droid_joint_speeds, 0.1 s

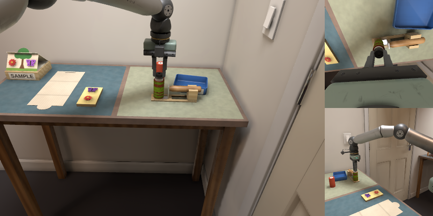R joints 39 59 -17 50 15 72 -50, 524 -500 111, 0 0 -100, -4 -100 0, 24. Torso joints 516. Base. Camera -255 -507 466, 84 -1 -55, 1 -100 4

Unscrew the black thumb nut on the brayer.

[0.15, -0.02, 0.39, -0.02, -0.38, -0.02, -1.90, 1.00, 0.000, 0.000, 0.000, 0.00]
